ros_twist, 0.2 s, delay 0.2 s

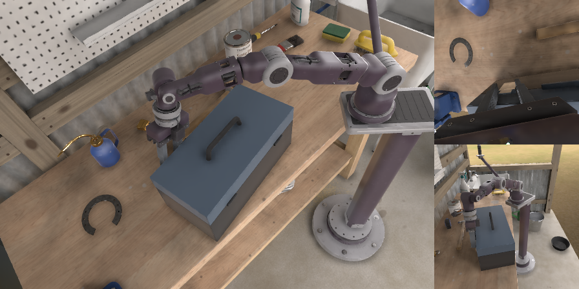R 692 184 139, 17 18 -97, -55 -80 -25, 43. Camera 428 665 871, 15 -57 -81, -99 -6 -14

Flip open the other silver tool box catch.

twist: {linear: {x: 0.044, y: -0.033, z: -0.031}, angular: {x: -0.15, y: -0.24, z: 0.00}}
gripper: {position: 0.030}
